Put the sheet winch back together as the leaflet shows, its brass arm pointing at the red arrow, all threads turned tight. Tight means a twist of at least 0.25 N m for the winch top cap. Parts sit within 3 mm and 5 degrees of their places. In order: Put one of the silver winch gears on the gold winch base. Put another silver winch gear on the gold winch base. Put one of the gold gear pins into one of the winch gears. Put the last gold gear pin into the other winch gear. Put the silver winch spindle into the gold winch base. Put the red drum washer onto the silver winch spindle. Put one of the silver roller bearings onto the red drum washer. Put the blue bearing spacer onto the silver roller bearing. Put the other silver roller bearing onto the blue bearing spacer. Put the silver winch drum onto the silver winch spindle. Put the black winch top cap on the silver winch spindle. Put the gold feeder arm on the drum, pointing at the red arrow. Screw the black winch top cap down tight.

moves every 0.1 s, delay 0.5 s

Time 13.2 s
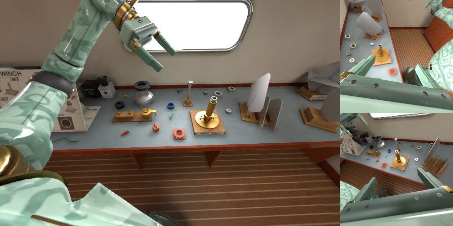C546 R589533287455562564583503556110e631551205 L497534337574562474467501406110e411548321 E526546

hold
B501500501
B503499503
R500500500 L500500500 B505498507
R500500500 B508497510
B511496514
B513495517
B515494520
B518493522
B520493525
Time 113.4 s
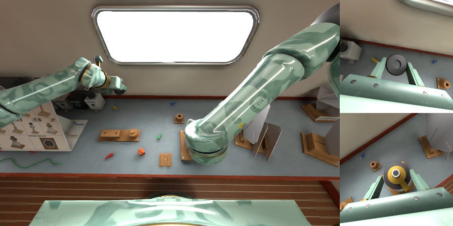C552 R533596303526578557592499460072e572516302 L436595360505580559600500492053e382555277 E500552

R531489542499496500500 L549497472500513500500
R531489542500496501500 L549497472500513500500
R531489542500496501500 L549497472500513500500
R530490542499497500500e520503485 L549497472500513500500
R530490543499497500500e514503489 L549497472500513499500
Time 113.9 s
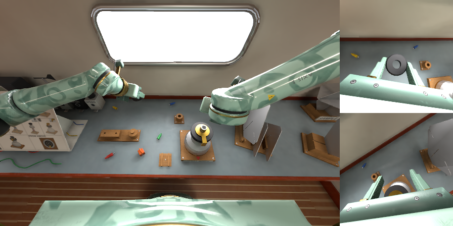C552 R547589323522580556594499465072e599510291 L464593345518581557595500470053e389556284 E500552

R530490543500497501500e510504492 L549498472500512499500e532491519
R529491541500497501500 L549499472499512500500e534486520
R527491538500497500500 L549498472499512500500e537485518
R522493531500497500500 L548498472500512500500e539489515
R515495521 L547498472500512500500e541488513
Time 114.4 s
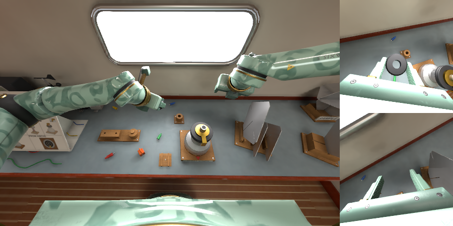C552 R561584343518581556595499470072e611512282 L488592332529581552587500450053e400557292 E500552

R508497511 L547498472500511500500e542487511
R502498504500500500500 L544498474500509500500e541491507
L535498478500507499500e533494504
L524498485500505499500e523492502
L513499492e511490502
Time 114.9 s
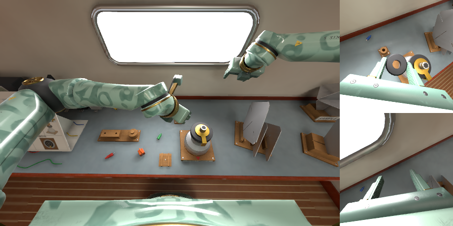C552 R575580363514582556597500475072e614514280 L514592318540581544574500433053e419552301 E500552

L505499497500501500500
hold
hold
hold
hold
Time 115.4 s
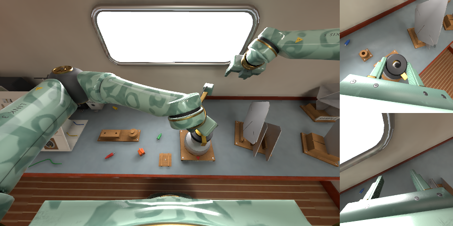C552 R576580365514582556597500476072e614515281 L533591308545580538565500424053e439545305 E500552

L500504499
L500508498
L500509498
L499508499
L499509500
L500509500
L500508500
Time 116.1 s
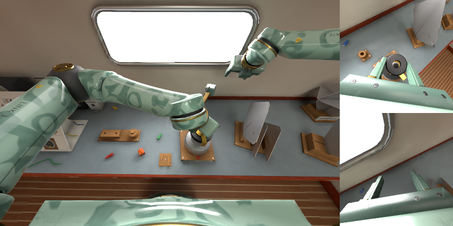C552 R576580365514582556597500476072e614515281 L534592308545581538564500423053e439546305 E500552

L500507499
hold
hold
hold
L500501500500500500511
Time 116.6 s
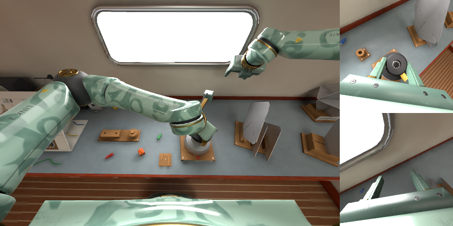C552 R576580365514582556597500476072e614515281 L533597307545581538564500423053e439548305 E500552

hold
hold
hold
L499499499498498502500e504494501
L499499499496494505500e512483502
L499499499493490507500
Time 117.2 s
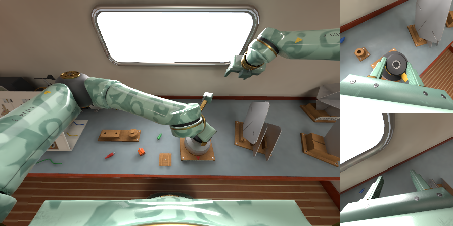C552 R576580365514582556597500476072e614515281 L533598307545581538564500424061e439550305 E500552

L499499500492488509500e521483500
L499500500491487509500
L499500499490487509500
L499499499489487508500
L499499498489487508500
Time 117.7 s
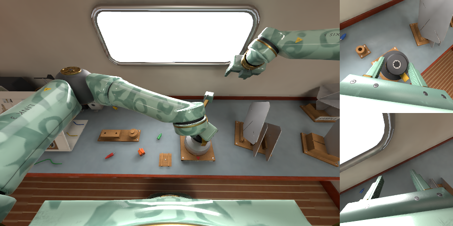C552 R576580365514582556597500476072e614515281 L533599307538585536570499429064e443545305 E500552

L499500498489487507500
L500500499489487507500
L500500499488487506500
L499501498488487505500
L499501499488488505500
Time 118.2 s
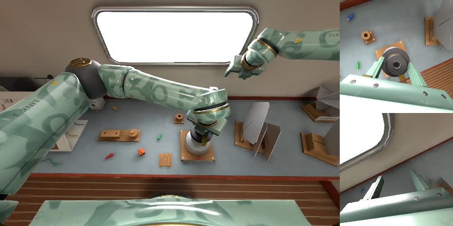C552 R576580365514582556597500476072e614515281 L533599307519595527584499445064e451541305 E500552

L499501499490489504500
L500500499493499503480
L500500499497516501500
L500500500499532500500
L500500500500545500500
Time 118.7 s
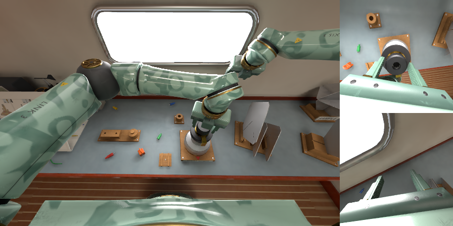C552 R576580365514582556597500476072e614515281 L533599306503600508594499467064e459541303 E500552

L500500500500552500500
L500500500500554500500
L500500500500554500500e500493500
L500499500500554500500
L500499500500554500500
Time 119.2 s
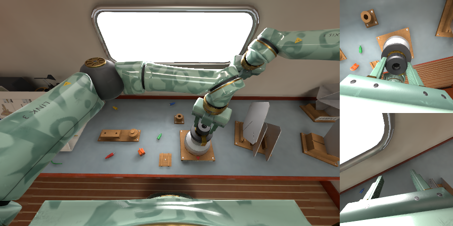C552 R576580365514582556597500476072e614515281 L533599306500600499578499437053e461539303 E500552

L500499500500554500500
L500499500500554500500
L500499500500554500500
L500499500500554500500
L500499500500554500500e501495499
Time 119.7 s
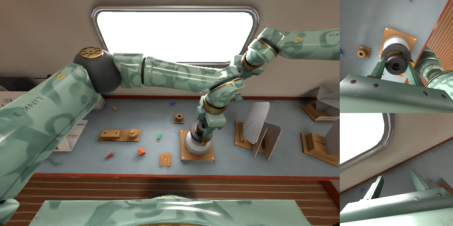C552 R576580365514582556597500476072e614515281 L533599306500600499500499400053e462535302 E500552

L500499500500554500500
L500499500500554500500
L500499500500554500500
L500499500500554500500
L500499500500550500500
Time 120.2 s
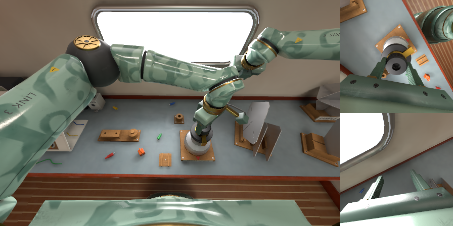C552 R576580365514582556597500476072e614515281 L533599306501600499417500444053e462530302 E500552

L500499500501541500500
L500499500501520500511
L500499500500492500500e499504501
L500499500500468500500
L499500500500453500500
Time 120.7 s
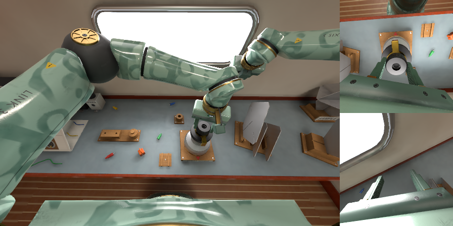C552 R576580365514582556597500476072e614515281 L533599306501600499411501545053e463526301 E500552

L499500499500446500500
L500500499500443500500
L500500499500442500500
L500500500500443500500
L500499500500443500500e497511502
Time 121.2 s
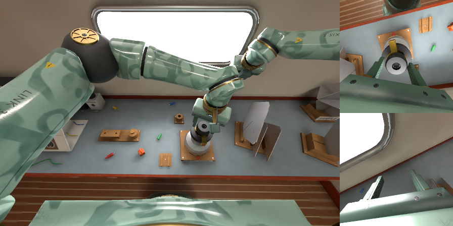C552 R576580365514582556597500476072e614515281 L533599306501600499403501525064e463527301 E500552

L500499499500443500500
L500500499500443500500
L500500500500443500500
L500500499500442500500
L499499499500443500500
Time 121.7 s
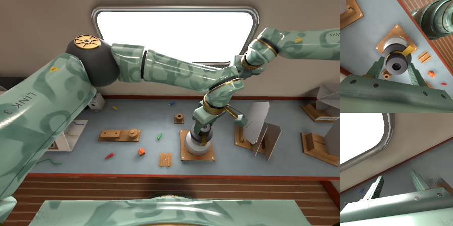C552 R576580365514582556597500476072e614515281 L533599306500600499429499430064e462531302 E500552

L499499499500443500500
L500500500500443500500
L500500500501443500500e499513500
L500500499501443500500
L500500499500443500500
